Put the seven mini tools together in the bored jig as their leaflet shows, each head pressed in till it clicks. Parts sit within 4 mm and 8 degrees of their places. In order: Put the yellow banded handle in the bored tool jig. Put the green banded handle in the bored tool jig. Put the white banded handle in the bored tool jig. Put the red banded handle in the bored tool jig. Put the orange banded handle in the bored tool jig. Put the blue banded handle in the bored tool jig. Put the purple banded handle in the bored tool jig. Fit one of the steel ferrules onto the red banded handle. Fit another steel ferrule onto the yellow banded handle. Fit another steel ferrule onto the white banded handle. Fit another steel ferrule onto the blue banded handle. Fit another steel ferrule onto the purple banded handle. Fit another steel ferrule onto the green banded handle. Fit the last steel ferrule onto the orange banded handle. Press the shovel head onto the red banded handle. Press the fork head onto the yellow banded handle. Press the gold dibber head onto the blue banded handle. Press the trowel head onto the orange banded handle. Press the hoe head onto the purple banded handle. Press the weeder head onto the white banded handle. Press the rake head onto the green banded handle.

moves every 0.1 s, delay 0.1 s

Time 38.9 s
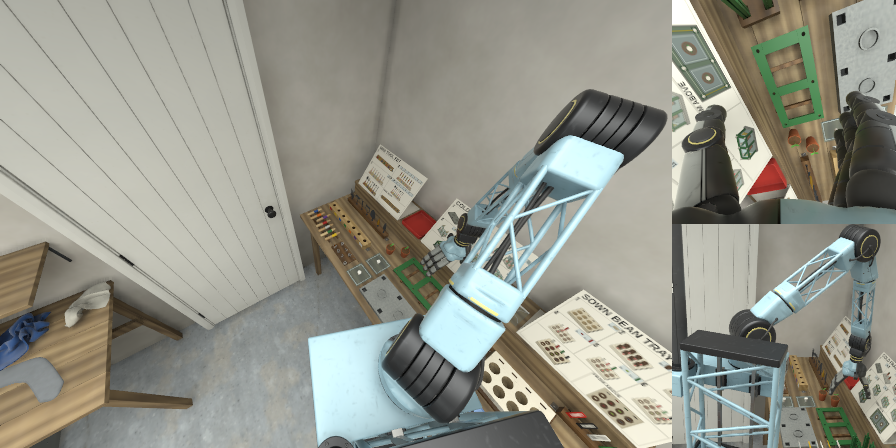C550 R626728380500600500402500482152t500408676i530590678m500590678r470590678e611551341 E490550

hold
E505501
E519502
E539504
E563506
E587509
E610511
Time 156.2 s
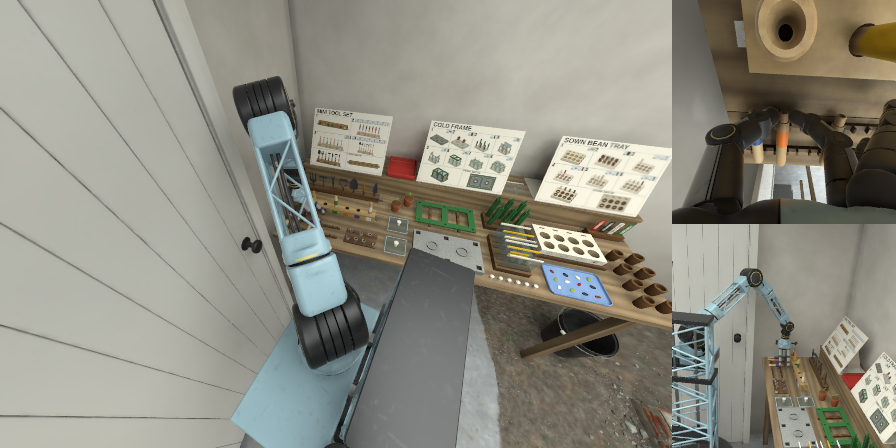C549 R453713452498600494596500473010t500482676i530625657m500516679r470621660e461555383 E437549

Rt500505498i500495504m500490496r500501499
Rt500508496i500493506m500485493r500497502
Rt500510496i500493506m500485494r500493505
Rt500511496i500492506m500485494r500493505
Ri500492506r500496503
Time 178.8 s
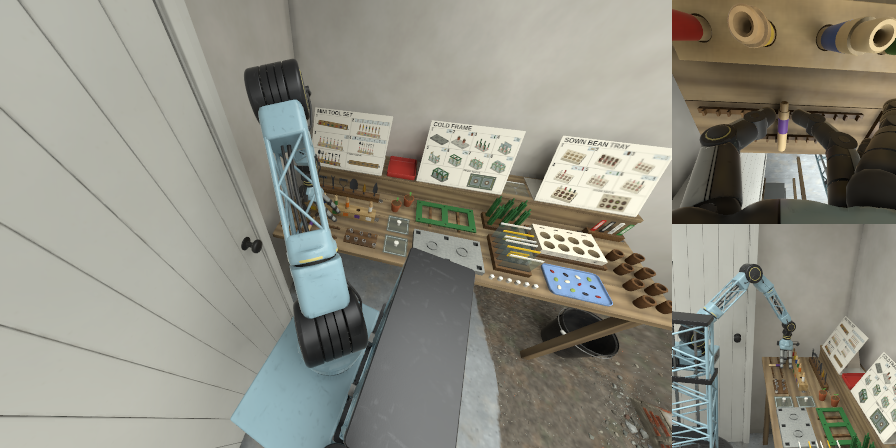C549 R472706446501600493596497474020t500477676i530624657m500521678r470623659e471547379 E437549

R500515499
R500510499t500501500m500499500r500502498
R500506500t500504500m500495500
R500504500
Rt500504500m500495500
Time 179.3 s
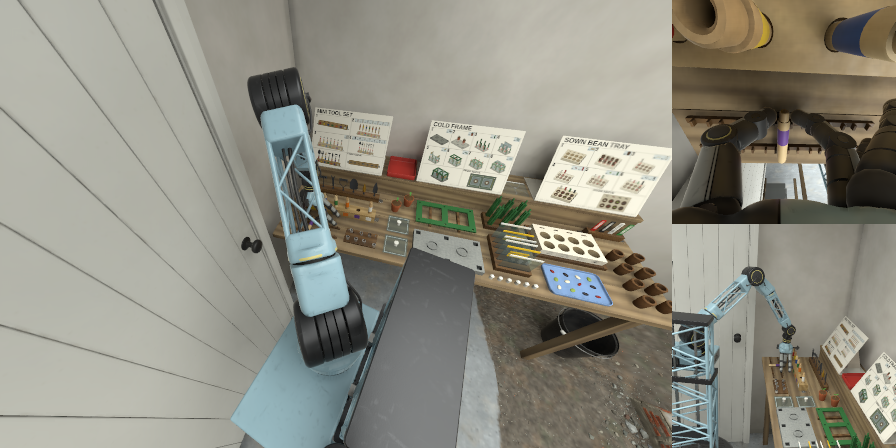C549 R472713446501600492596497473016t500479676i530624657m500518678r470622660e470551383 E437549

Rt500504500m500495500
Rt500504500m500499500
Rt500501499m500497498
Rt500504498i500495504m500491496r500500499
Rt500507497i500493506m500486494r500496503
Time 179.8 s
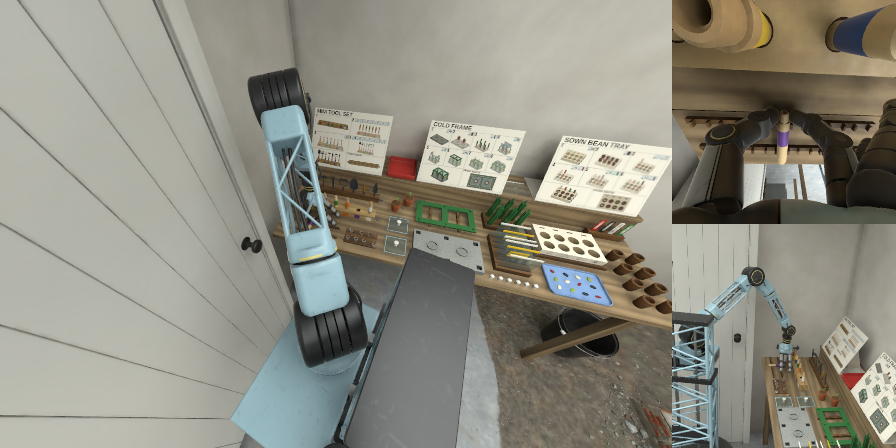C549 R472713446501600492596497473011t500481676i530624657m500515678r470622660e470551383 E437549

Rt500509497i500492506m500486495r500493506
R500500500i500492506r500494505
R500499500t500504498i500492506m500495498r500495504
R500494500i500492505m500495499
R500488500501500500500t500504499i500492505r500498501
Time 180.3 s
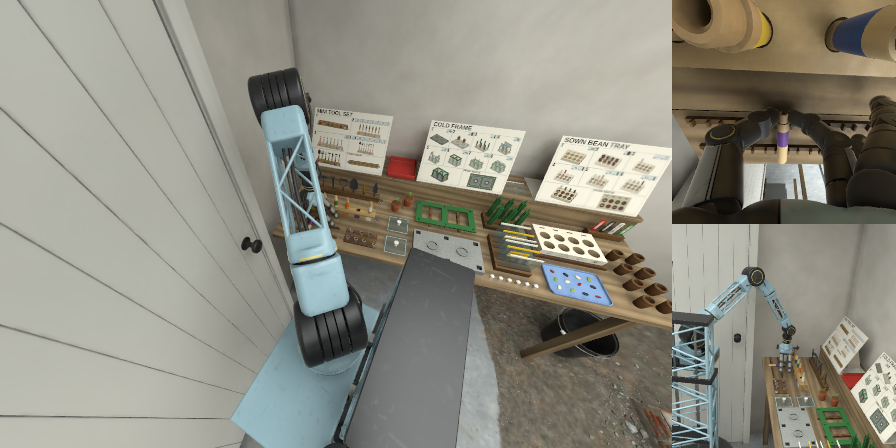C549 R472712446501600492596497473009t500482675i530612666m500514677r470611668e470551383 E437549

R502481499505499500500i500492505
R504476499510499500500
R511470499518498499500i500494504r500497501
R518467499524498498500
R523469499526498498500t500505498i500496502m500492497r500495503
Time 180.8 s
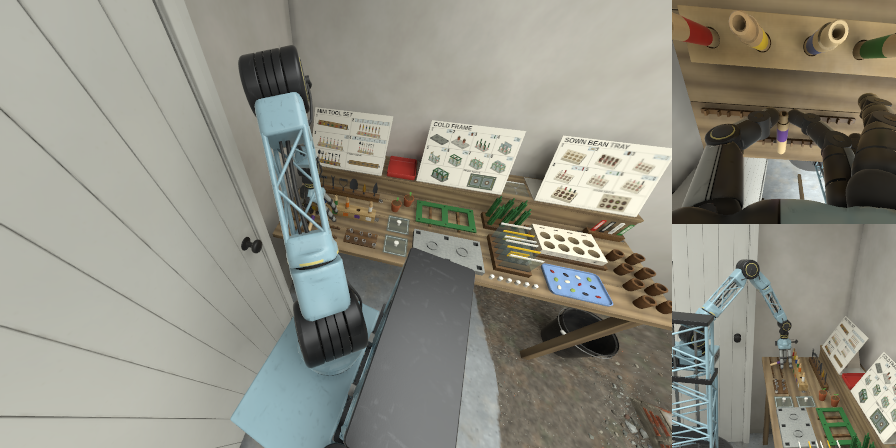C549 R475700447501599512597502475009t500482676i530602673m500514678r470607670e472540373 E437549

R526474499526499497500t500506497i500496502m500491496r500492504
R528479500526499496500t500507497m500489495r500492504
R529482500525500496500t500508497i500496501m500488495r500494503
R530484501524500495500t500509497i500497501m500487495r500495502e513494495
R531486502524500495500t500509496i500498501m500486494r500496502e507501503
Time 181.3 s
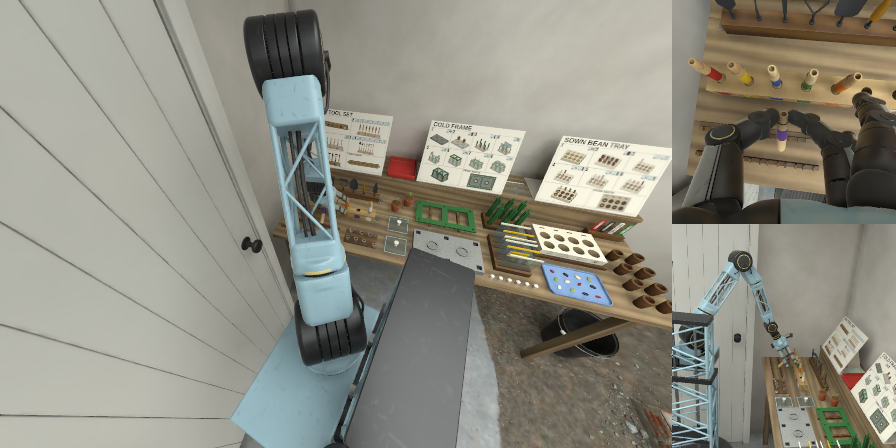C549 R490687448506583556598507479008t500482675i530596676m500513677r470598675e482527359 E437549

R530488501523500495500t500510496e505507511
R532489501523501494500e505513519
R534490503523502493500e504519526
R535491503523503493500e503527533
R536492503524503493500e503533539
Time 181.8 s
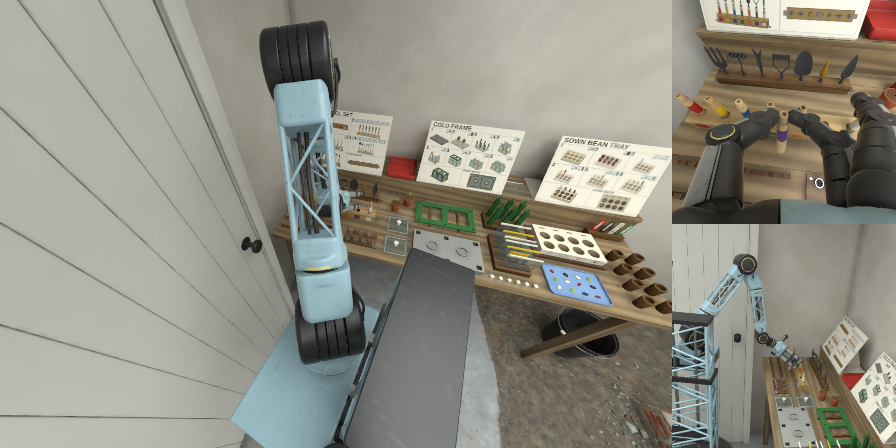C549 R507680450514552584598504481007t500483675i530595676m500513677r470595676e485530365 E437549

R539492503523504493500e504540542
R538494504522504493500
R534495504519504494500
R525497502513504496500
R515499501507503498500
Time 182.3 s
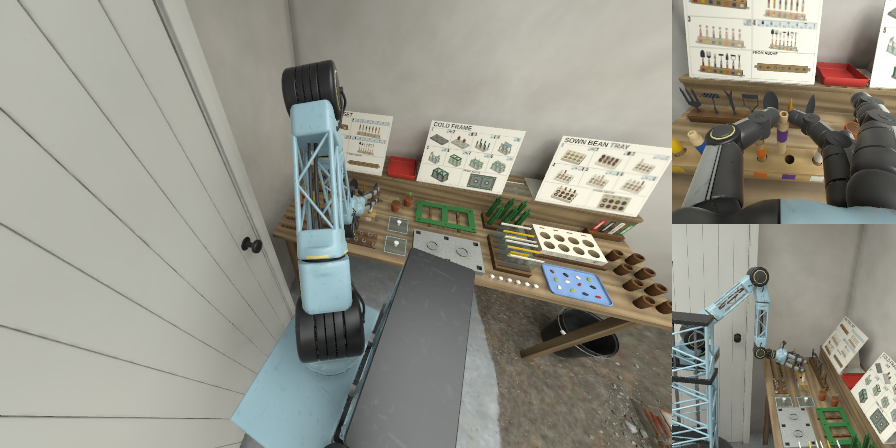C549 R526675451524518595597500475007t500483675i530595676m500513677r470595676e488548383 E437549

R508500501
R504500501t500508497i500499500m500488495
R502500500t500505499m500493498r500499500
R501500500t500504499i500502499m500494498r500502499
R501500500500501500500i500504498r500503498
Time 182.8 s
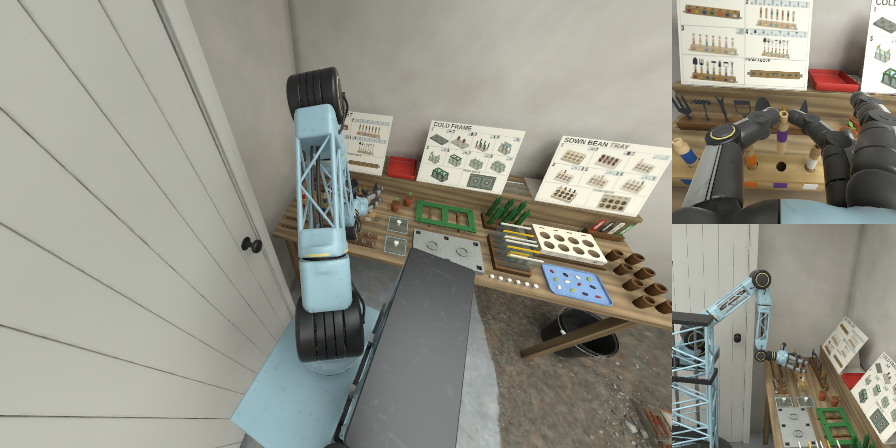C549 R529675452526513596596500474008t500482676i530594676m500514678r470594676e490552387 E437549

Ri500504498r500504498
Ri500503498m500494498r500504499
hold
hold
R500501500496500501500
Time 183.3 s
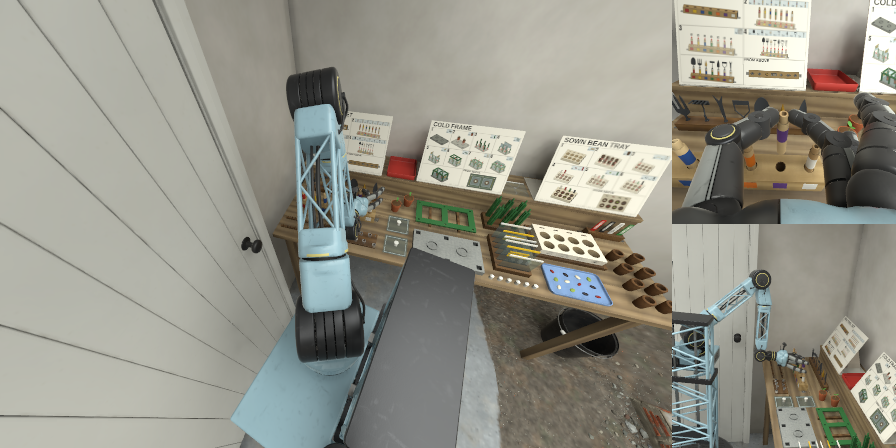C549 R530675452527513595596500473008t500482676i530599674m500514678r470600674e490552387 E437549

R500501501492500502500i500501500r500501499
R501500501491500502500t500505498m500493497
R501503500491500502500t500506498i500498501m500491497r500499500
R501511500493500502500t500507497i500497502m500490496r500497501
R500517500495500501500t500508497i500496502m500488496r500495502
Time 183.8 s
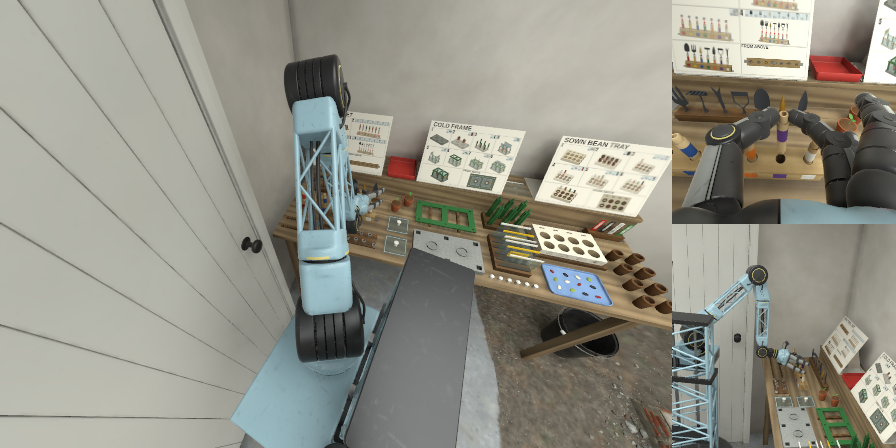C549 R530676452526526593596500473008t500482676i530599674m500514678r470600674e491545381 E437549

R500517501t500507497m500490496
R500513500t500504498m500494498r500498501
R500513499i500501499r500501500
R500514500i500503499r500503499
R499517500
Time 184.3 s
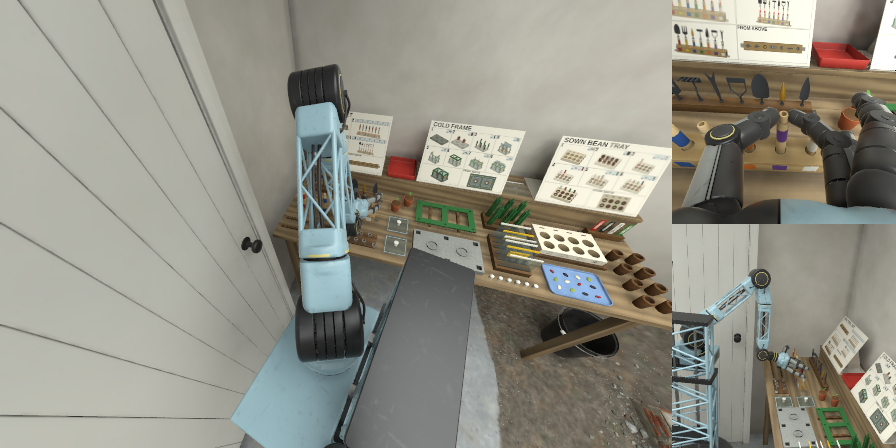C549 R530685452526529592596500473008t500482675i530596675m500514678r470597675e491550386 E437549

R499517500
R500513500
R500508500i500501499r500502499
hold
R500501500
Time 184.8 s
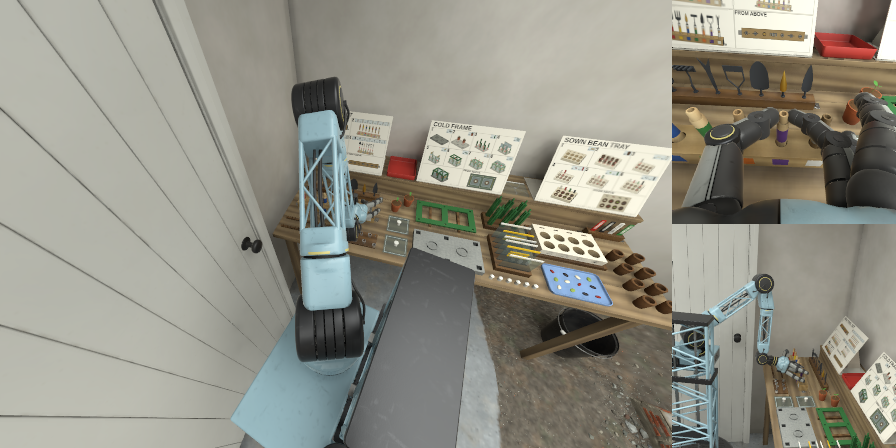C549 R530692452526529592596500473008t500482675i530599674m500514678r470599674e491558391 E437549

Rt500506498i500499500m500493497r500499500
Rt500505498i500499501
Rt500504499m500495498
Rt500501500i500501500m500498500r500501500
Rt500499500m500501500
hold
Rt500499500m500501500
Rt500499500m500501500
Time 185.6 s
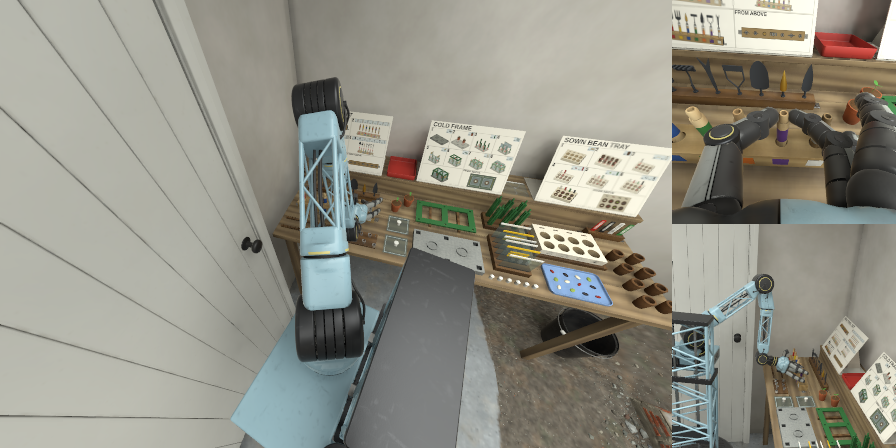C549 R530692452526529592596500473012t500481676i530599674m500516678r470600674e491558391 E437549

Rt500496500m500503500
Rt500493500i500509494m500507500r500509495
Rt500494500i500516490r500516490
Rt500498500i500516490m500504500r500516489
R500498499i500513491r500514490
R500492500i500510492r500510492
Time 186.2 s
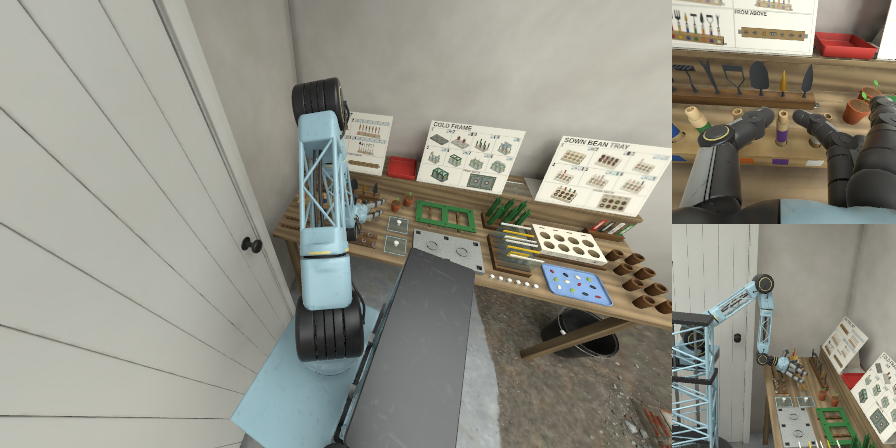C549 R530692452526530592596500473024t500475676i530615665m500522678r470615665e491558391 E437549

R500487499499500502500i500507494r500507494
R500488494494502505500i500505496
R501492488489504509500
R501495482484506513500
R502498479480508515500r500501499
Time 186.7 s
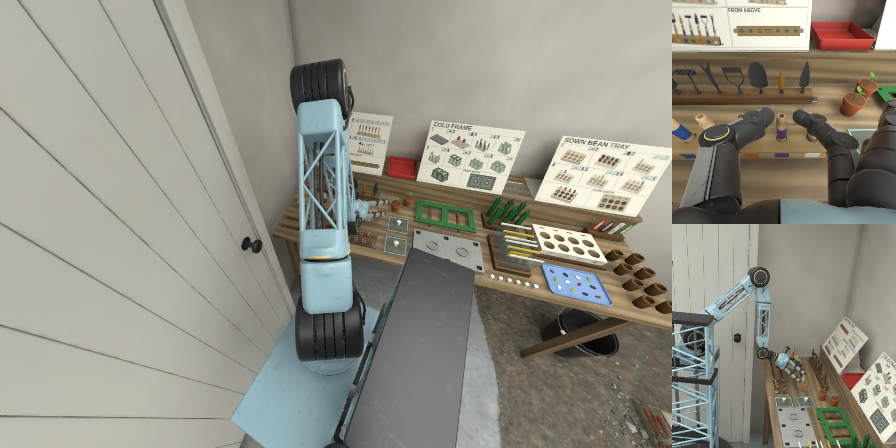C549 R530687449526541587595506469024t500475676i530625657m500522678r470624657e493547383 E437549

R501500478479508515500
R501502478479508515500
R502503479478508515500
R502504480477508514500
R502505481477507514500
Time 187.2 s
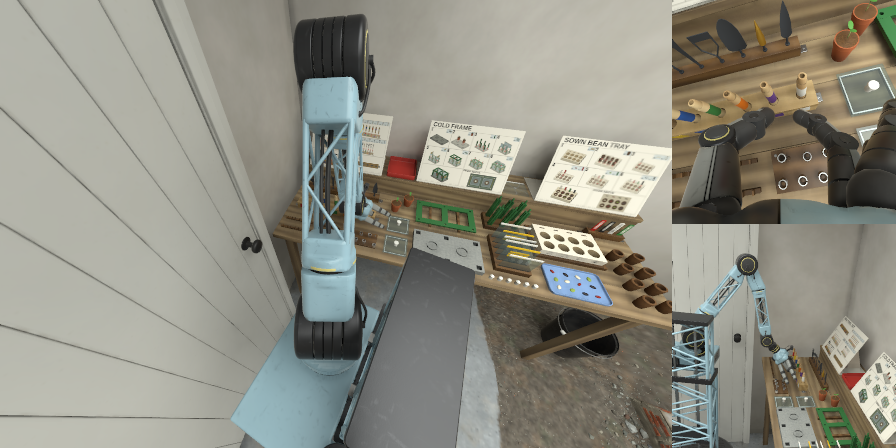C549 R531689437522576561585516450024t500475676i530624657m500522678r470625657e500528363 E437549

R502508481476507513500
R503510482476507512500
R501513483475507512500
R503518483474507512500
R503521486475506510500e518521526
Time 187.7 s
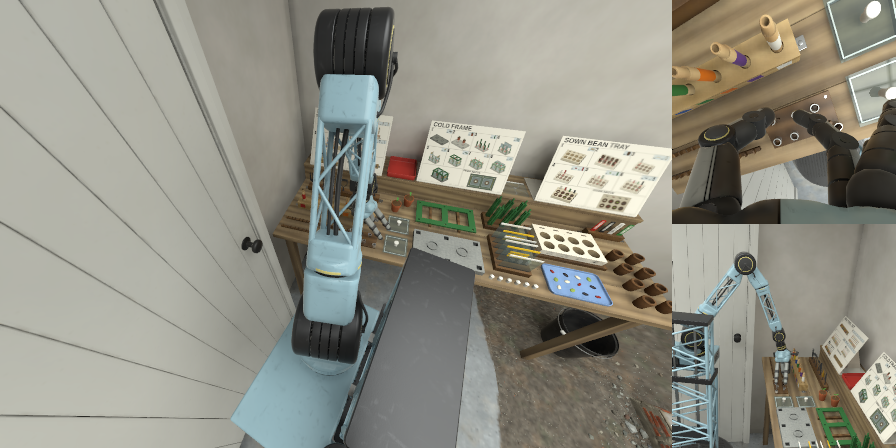C549 R532695426508597521574509433024t500475676i530624657m500522678r470625657e509525358 E437549

R501520491483503506500e514520523
R501515495492501503500e508514516
R500509498
R500504500499500501500
R500503500
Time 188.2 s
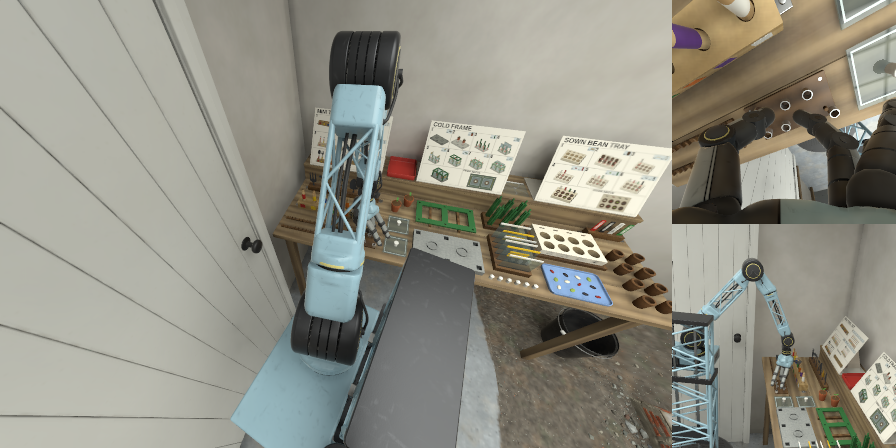C549 R532703421500600501570500429024t500475676i530624657m500522678r470625657e514533367 E437549

hold
hold
R500501500
R501506499
R501512499
R501516499
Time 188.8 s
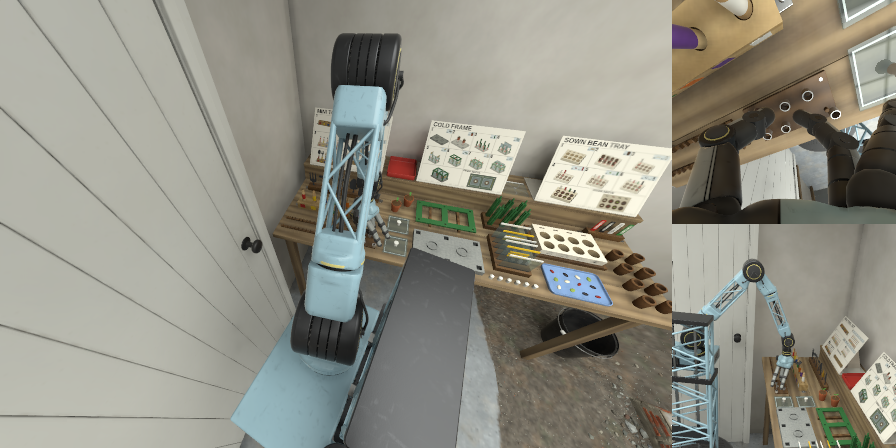C549 R532704421500600500570500429024t500475676i530624657m500522678r470625657e515534368 E437549

R501518499
R500516499
R500510500
R500505500
R500503500
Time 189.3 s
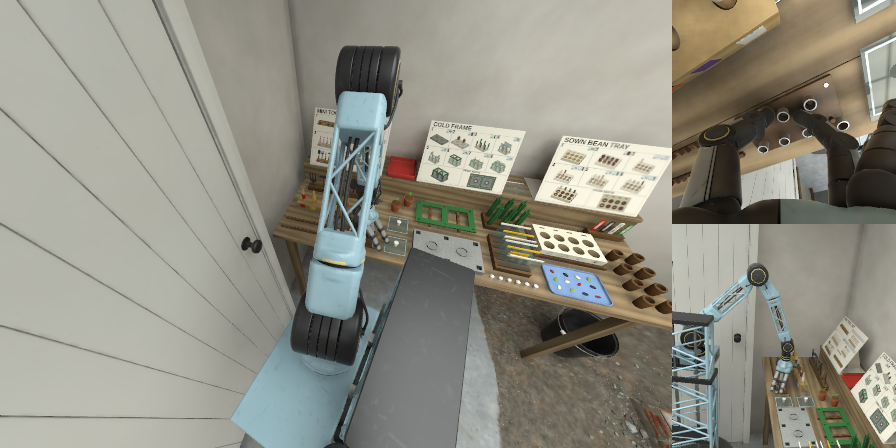C549 R532712421499600500570500429023t500475676i530624657m500522678r470625657e516539373 E437549

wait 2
R500502500
Rt500501501m500499501
R500501500t500504500m500496500
hold
Rt500505500m500495500
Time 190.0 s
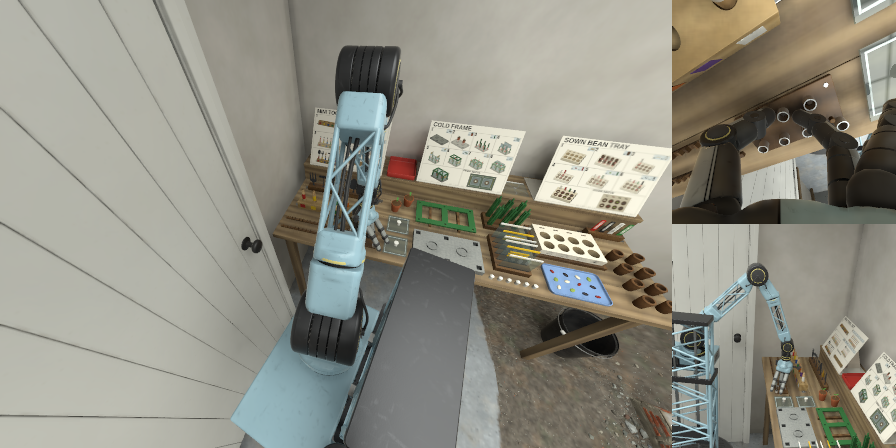C549 R533712421499600500570501429020t500477676i530624657m500521678r470625657e516539373 E437549

Rt500505500m500495500
Rm500495500
R500502499t500501500m500499500
Rt500503499i500497502m500494498r500497503
Rt500506497i500493506m500491496r500493506
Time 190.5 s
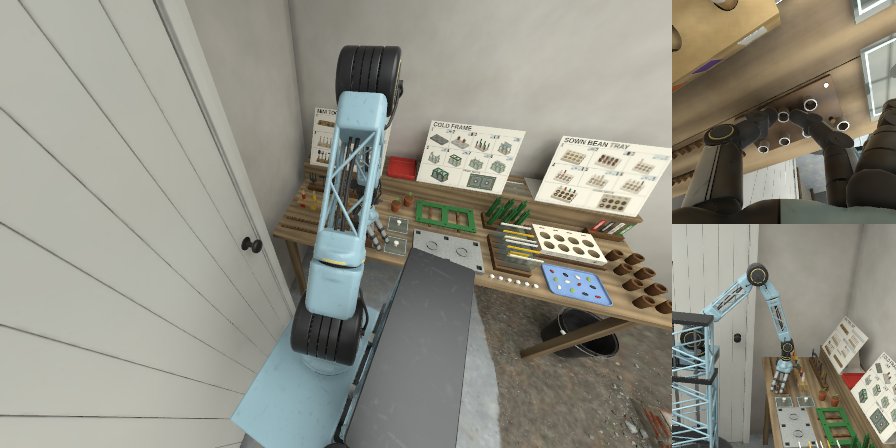C549 R533712421499600500570501429014t500479676i530624657m500517678r470625657e517539373 E437549

Ri500493506r500493506
Rt500507498i500492506m500491497r500492506
Ri500492506r500492506
Ri500492506r500492506
R500500499i500492505r500492505
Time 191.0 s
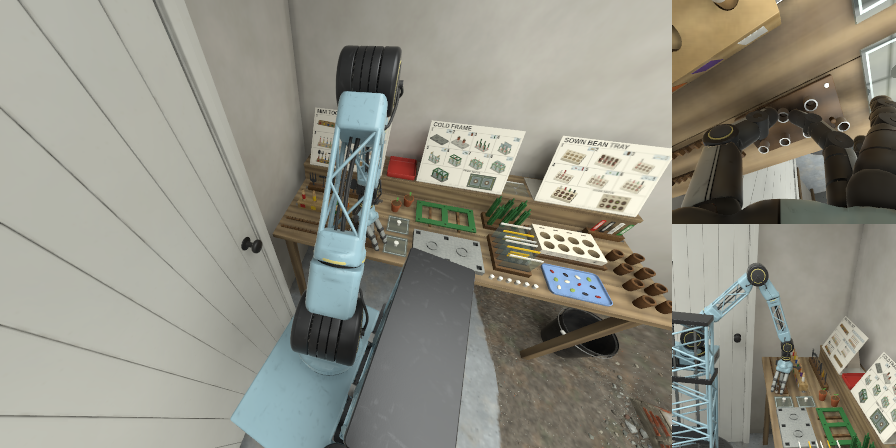C549 R532712421499600501570501429013t500480676i530613666m500516678r470614666e517539373 E437549

R500495499i500492505r500492505
R499488500t500506498i500492505r500492505
R494478504500499499500t500504499i500493504m500494498r500492505
R486472509499497499500t500503499i500498501m500496498r500497502
R472469520499494500500i500503498r500503498e481487487
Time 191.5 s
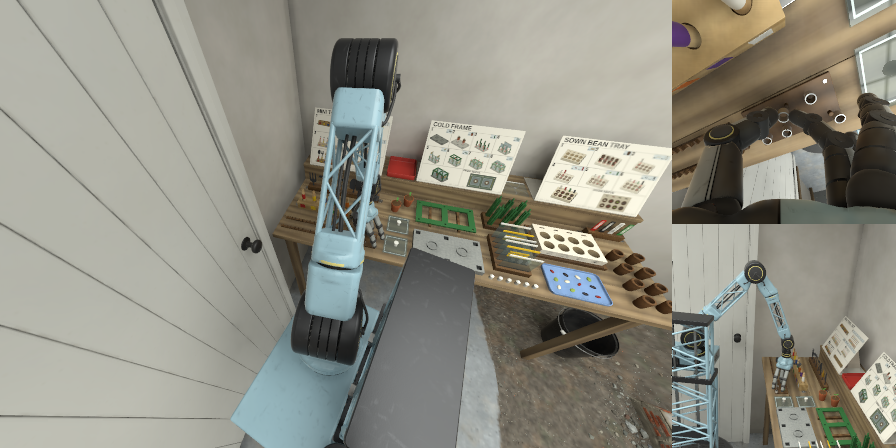C549 R531705422500600501571500429013t500480676i530601674m500516678r470602673e514536370 E437549

R459469530500492500500i500506496m500494498r500505497e478490491
R450472537500490500500t500504499i500504498m500493498e473495497
R445476539500488500500i500501499m500494498r500501499e473500503
R444481540500488500500t500503499i500501499m500495499r500502499e475504507
R445483540500487500500i500502499r500503498e477507510
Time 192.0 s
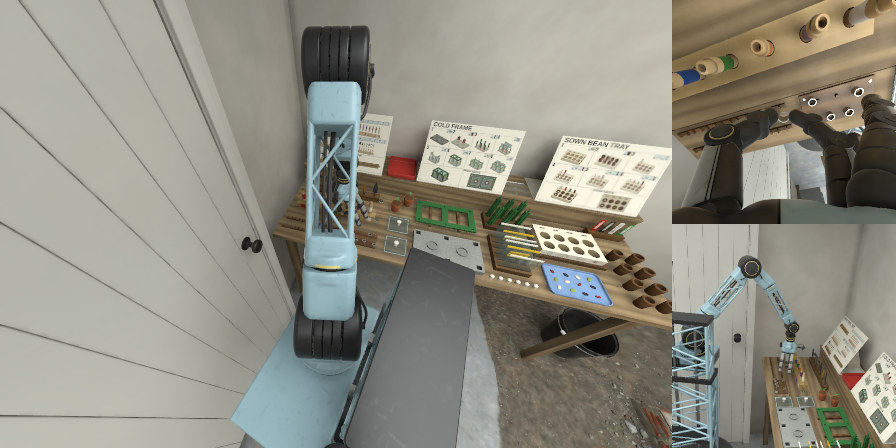C549 R507690439500600500582500443013t500480676i530606671m500517678r470605671e501531367 E437549

R444485540500487501500i500503498r500503498e479510512
R444486540500487501500i500503498m500495498r500502498e479513513
R444487540500488500500r500502499e479515515
R444488539501489500500
R448490537501491501500
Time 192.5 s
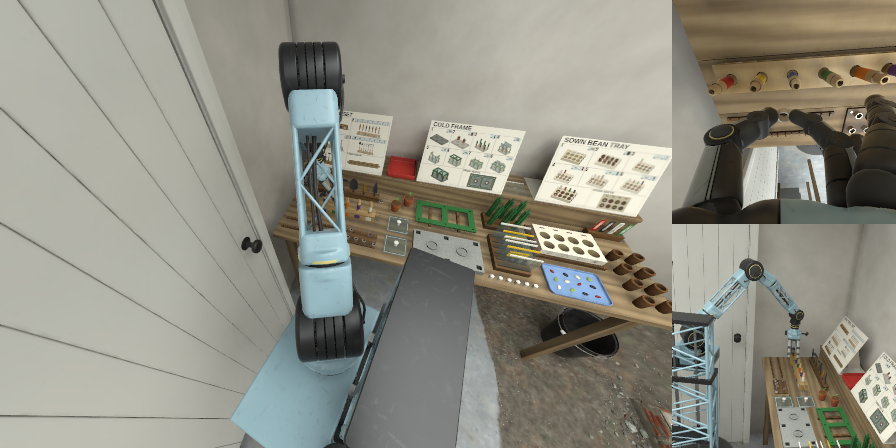C549 R476682461501600499593499464013t500480676i530610668m500517678r470610668e489538374 E437549

R455492532501493501500t500504499i500499501m500494498r500498501
R469495523501495501500t500505498i500497502m500493497r500497502
R482497513i500494503m500492497r500495503
R493498505t500506498i500493504m500491497r500494504
R497499502t500504499m500494498r500495502
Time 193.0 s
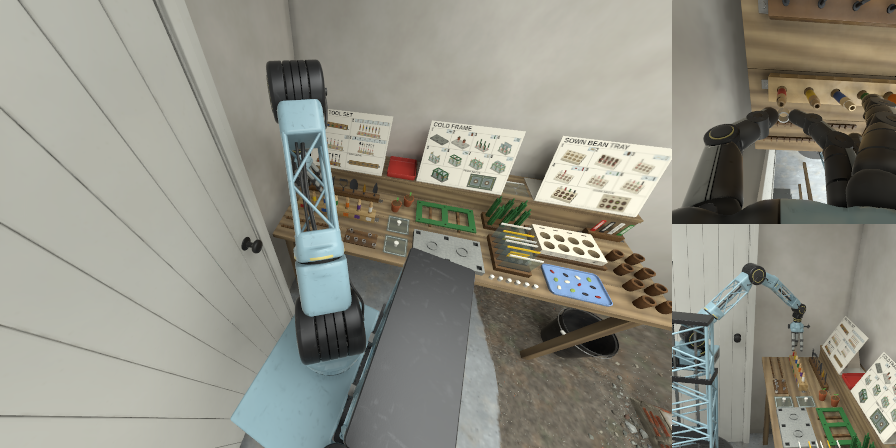C549 R459679474500600500596500473013t500480676i530605671m500516678r470606671e480546380 E437549

R498500501t500503499i500501500m500495499r500499500
R499500501i500504498r500504497
Ri500505497m500495498r500506497
Ri500504497r500505497
hold
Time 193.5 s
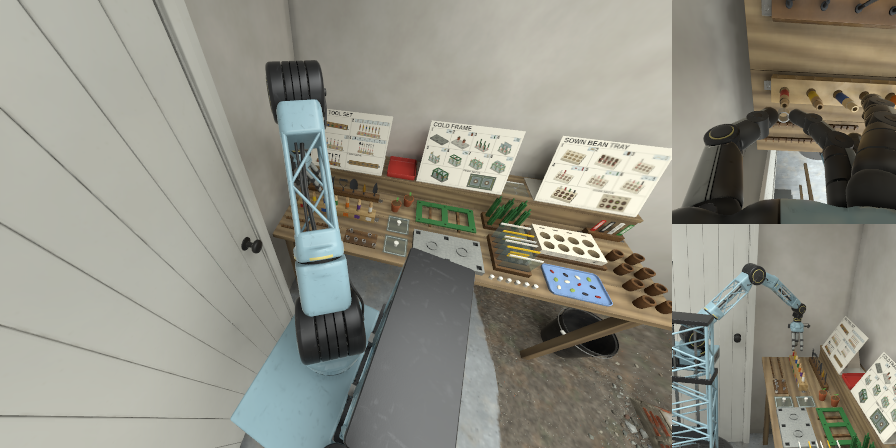C549 R458679474500600500596500473013t500480676i530607670m500517678r470608670e479546381 E437549

hold
R501501500i500502499r500502499
R501504501
R501509501
R500512500e502506505
R500511499e502506505
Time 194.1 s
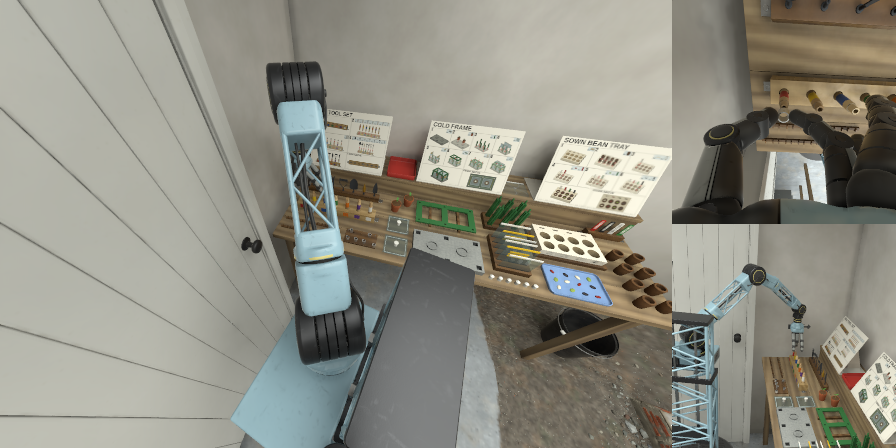C549 R458681475500600500596500473013t500480676i530610668m500517678r470611668e479547381 E437549

R500508499e501504503
R500506500
R500506500
R500508500
R500509500
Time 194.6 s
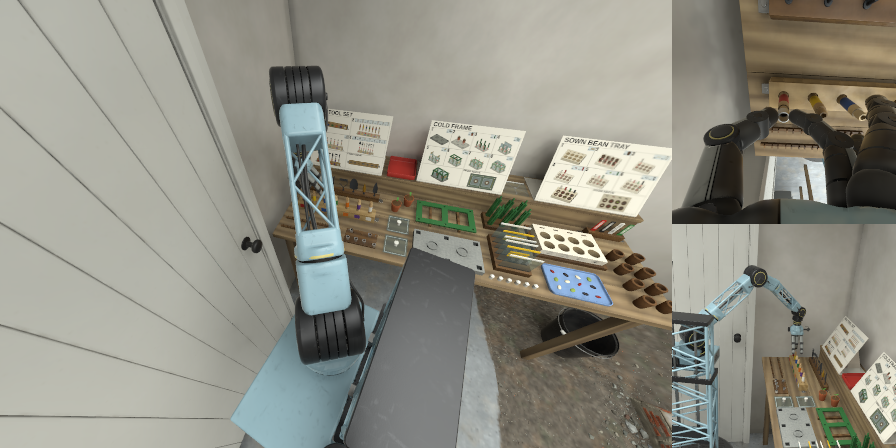C549 R458686475500600500596500473013t500480676i530610668m500517678r470611668e480549383 E437549

R500506500
hold
hold
hold
Rt500502499m500496499
Rt500501500m500499500
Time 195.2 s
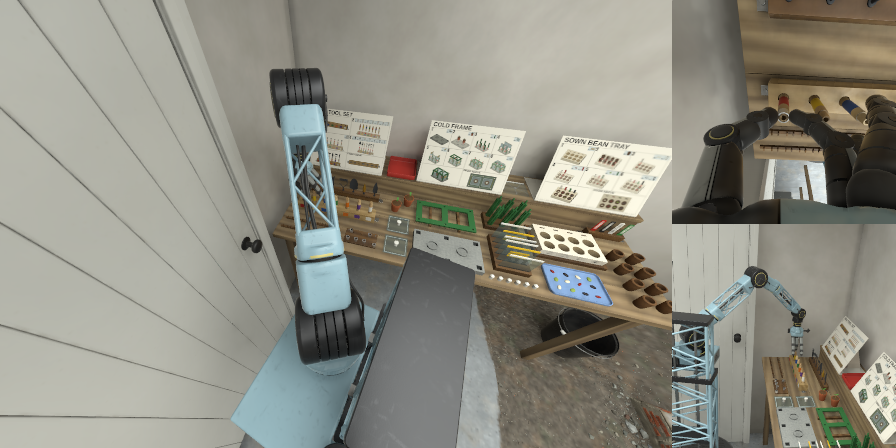C549 R458688475500600500596500473015t500480676i530610668m500518678r470611668e479550384 E437549

Rt500499500m500501500
hold
Rt500499500m500501500
Rt500499500m500501500
Rt500496500m500503500
Rm500504500
Ri500505496r500505496
Ri500510493r500509493
R500499499i500511492r500511492
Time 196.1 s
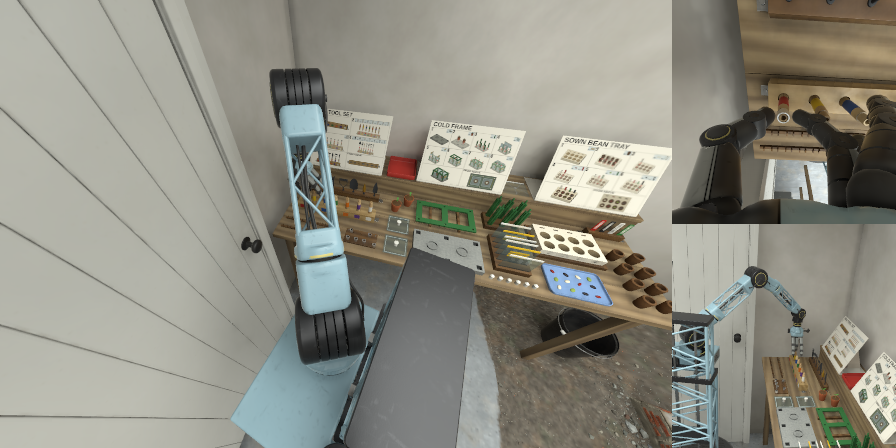C549 R458688475500600500596500473023t500475676i530612666m500522678r470613666e479550384 E437549

R500493499i500509493r500508494
R501488498500499500500r500505496
R509485491500498500500i500503497
R519486481500497500500r500502498
R530490469500494500500
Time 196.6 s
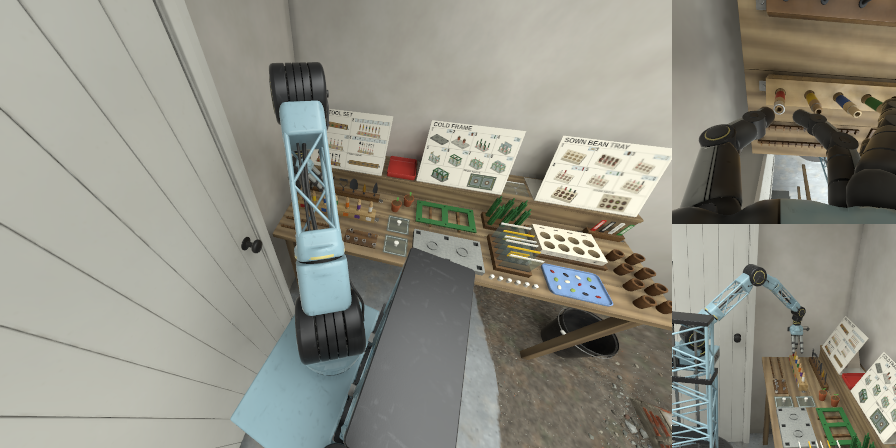C549 R461683472500600500597500475024t500475676i530623658m500522678r470623658e481547381 E437549

R538495460500492500500i500501499e525473477
R543499455499490500500e529474476
R546502454499488500500e528477477
R545506453499487500500e527480478
R545509454499487499500e527483479
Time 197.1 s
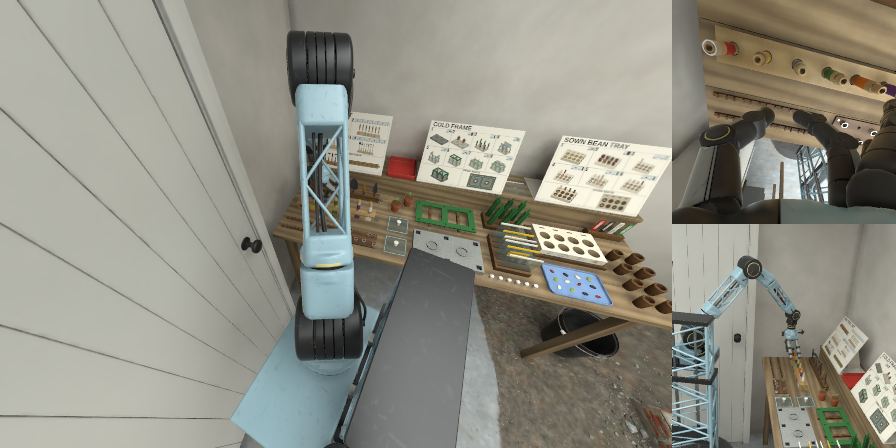C549 R482683450499600501600501493024t500475676i530624657m500522678r470624657e493534369 E437549

R545511454499487499500
R544514455499488500500
R543519456500489500500
R541524458500489500500
R534527464499491500500e524504502
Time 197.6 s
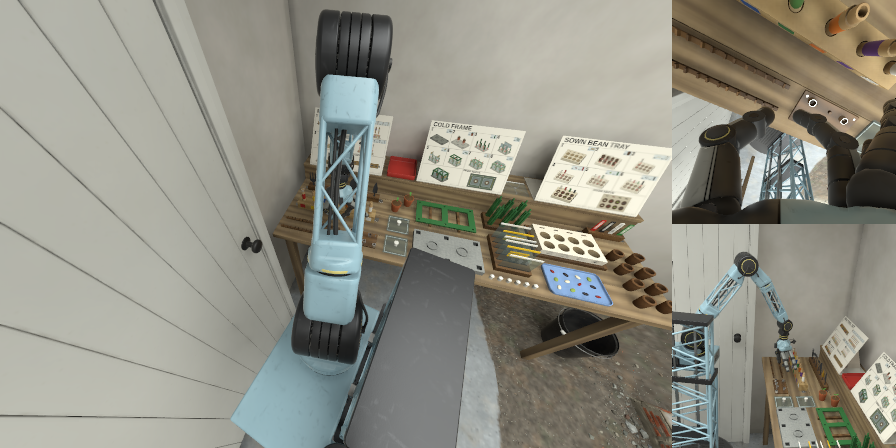C549 R506691425500600501599500516024t500475676i530624657m500522678r470624657e507527360 E437549

R526529473499494499500e520509508
R515524485500496499500e511510511
R506516493
R502508498
R501504499
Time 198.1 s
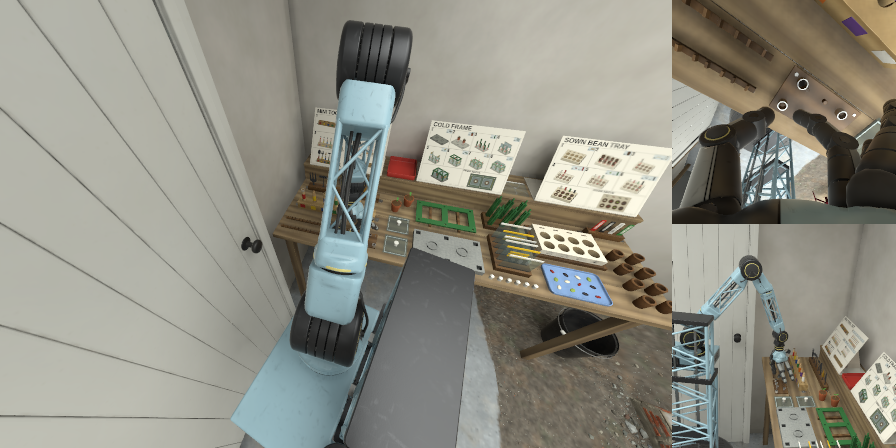C549 R516703415500600500597500525024t500475676i530624657m500522678r470624657e516530363 E437549

hold
R499500500
hold
hold
R499505499
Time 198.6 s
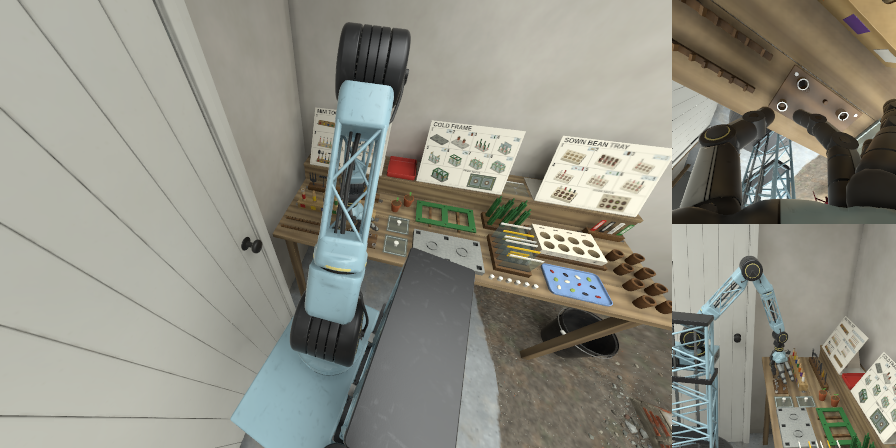C549 R516703415500600500597500525024t500475676i530624657m500522678r470624657e516531364 E437549

R498510498
R498515499
R499516500
R500514499
R500509500t500503500m500498500
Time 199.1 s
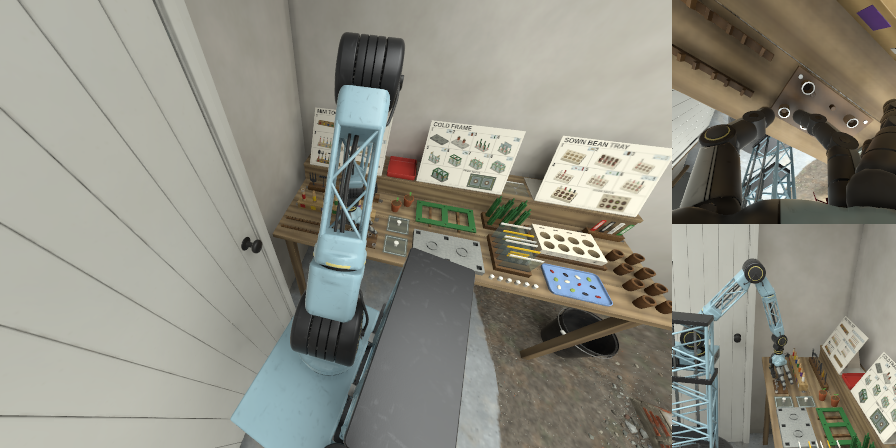C549 R515710415500600500597500525024t500475676i530624657m500522678r470624657e515534368 E437549

R500505499t500506500m500494500
R500503500
R500502500t500506500m500494500
Rt500501499m500494500
hold
